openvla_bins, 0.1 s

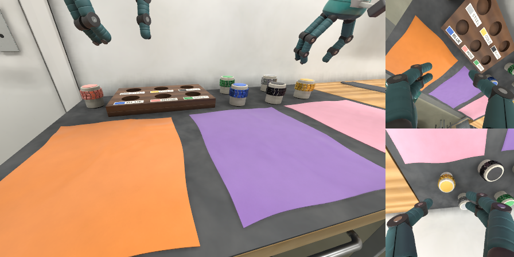R 335 -198 419, -7 69 72, -98 7 -16, 63, tips 0 -42 146, 12 38 146, -12 38 146. L -113 -159 249, 12 86 50, 54 -48 69, 70, tips 0 46 146, 12 -41 147, -12 -41 147. Base. Head -14 29. Camera 945, 0 -88 -48

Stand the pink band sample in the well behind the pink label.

128 129 128 128 128 128 139 128 128 128 128 128 128 128 128 128 124 128 131 127 118 120 142 128 128 128 128 128 128 128 128 128 128 128 128 128 128
